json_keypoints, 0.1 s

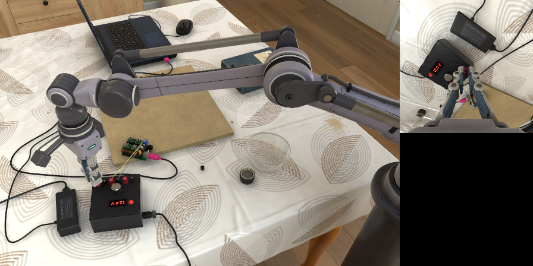R 655 156 89, 0 0 -100, 93 -37 0, 9. Camera 242 555 715, 26 -68 -69, -93 -36 -1
{"arm": {"points": [654.8, 155.9, 209.0, 641.3, 161.2, 89.0, 667.9, 150.7, 88.9]}}

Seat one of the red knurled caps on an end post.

{"arm": {"points": [654.7, 155.9, 207.0, 645.3, 159.6, 87.0, 664.0, 152.2, 87.0]}}
